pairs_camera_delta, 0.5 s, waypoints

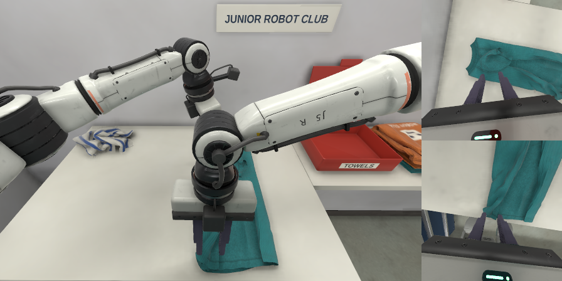R 0 217 374, -3 85 53, 100 3 2, 34. L 12 3 555, 20 68 70, 35 62 -70, 40. Base. Head 0 40. Camera 1250, 0 -76 -64

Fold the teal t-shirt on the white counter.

R: position x=-13 y=+16 z=+14 rotation rx=-0.1 ry=+1.2 rz=-1.3 | L: position x=-25 y=+2 z=+3 rotation rx=-0.9 ry=+16.2 rz=+11.9 | base forward=+0 left=+0 turn_left=+0.0 | head pan=-0.1 tilt=+0.0
